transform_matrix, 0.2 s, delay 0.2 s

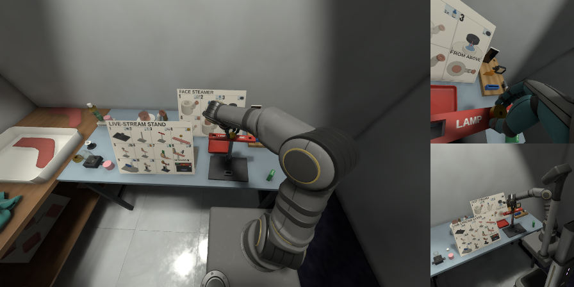R 467 105 1048, 0 1 -100, 63 -77 -1, 23, tips 12 22 104, 20 55 104, 6 59 105. Base. Head 2 52. Camera 16 164 1543, 62 2 -78, 4 -100 0
matrix: 0.773 0.635 0.005 0.467 0.634 -0.773 0.013 0.105 0.012 -0.007 -1.000 1.048; gripper: 0.023; thumb: 0.012 0.022 0.104; index: 0.020 0.055 0.104; middle: 0.006 0.059 0.105
base: 0.000 0.000 0.000
head: 0.039 0.900

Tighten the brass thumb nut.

matrix: 0.781 0.624 0.005 0.464 0.624 -0.781 0.020 0.103 0.016 -0.013 -1.000 1.049; gripper: 0.026; thumb: 0.011 0.020 0.104; index: 0.021 0.057 0.104; middle: 0.006 0.062 0.105
head: 0.037 0.897
